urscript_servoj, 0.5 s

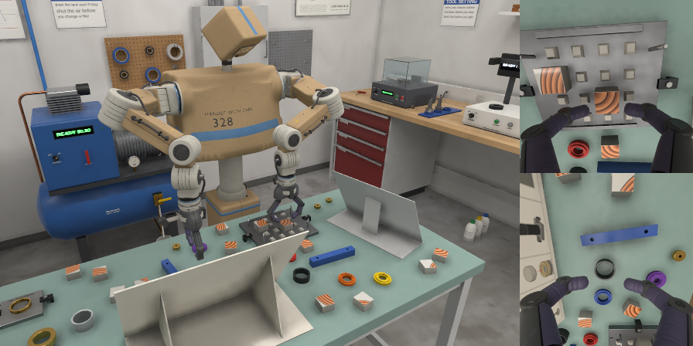R joints 105 33 -127 91 -61 11 -30, 423 -310 96, 0 0 -100, -100 5 0, 47, tips 0 -32 130, 0 31 130. L joints 90 -4 -113 85 -67 1 89, 347 48 46, 0 0 -100, 2 100 0, 46, tips 0 32 131, 0 -31 131. Torso joints 610. Base. Camera 1265 -557 728, -80 44 -41, 49 87 -1
servoj([1.8290, 0.5829, -2.2152, 1.5960, -1.0594, 0.1960, -0.5250]) # right
rq_move(161) # right
set_thumb([0.000, -0.032, 0.130]) # right
set_index([0.000, 0.031, 0.130]) # right
servoj([1.5665, -0.0768, -1.9705, 1.4863, -1.1704, 0.0170, 1.5458]) # left
rq_move(161) # left
set_thumb([0.000, 0.032, 0.131]) # left
set_index([0.000, -0.031, 0.131]) # left
set_torso([0.610])
set_base([0.000, 0.000, 0.0000])

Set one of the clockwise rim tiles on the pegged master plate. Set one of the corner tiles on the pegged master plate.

servoj([1.8213, 0.5810, -2.2169, 1.5913, -1.0541, 0.1922, -0.5267]) # right
set_index([0.000, 0.032, 0.131]) # right
servoj([1.7488, -0.0658, -2.0347, 1.5194, -1.1054, 0.1960, 0.9381]) # left
set_thumb([0.000, 0.031, 0.131]) # left
set_torso([0.613])
